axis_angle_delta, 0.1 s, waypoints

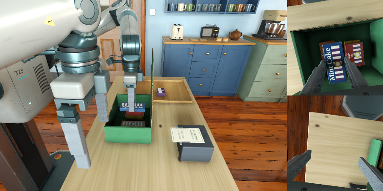R 491 -311 235, 0 0 -100, 0 100 0, 128. L 537 1 118, -1 1 -100, -2 100 1, 49. Base. Camera 615 -571 497, -4 87 -50, 100 5 1

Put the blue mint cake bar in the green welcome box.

right position: 0.0 0.1 0.1; rotation: -0.45 -0.89 0.10 0.1
left position: 0.2 -2.5 0.1; rotation: 0.04 -0.77 -0.63 0.7; gripper: 4.7
base: 0.0 0.0 0.0
